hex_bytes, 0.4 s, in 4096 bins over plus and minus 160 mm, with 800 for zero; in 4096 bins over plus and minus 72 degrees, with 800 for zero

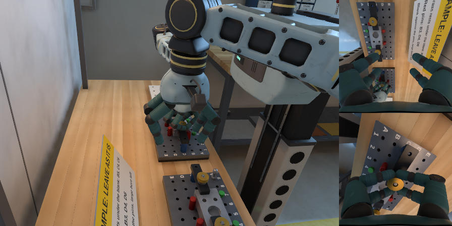R 79 444 671, 0 100 0, -79 0 -61, 0, tips 19 -8 108, 19 8 107, -19 9 108, -19 -8 108. L 41 265 381, 0 100 0, -99 0 -17, 64, tips 19 40 124, 19 -39 124, -19 -40 124, -19 40 124. Base. Camera 516, 4 50 87, 100 -9 0

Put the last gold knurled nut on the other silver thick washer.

8008008007FE804D8AFFF8008008008008008008008008008008008008008008008008008006E0800800800800800800800800800800800800800800800
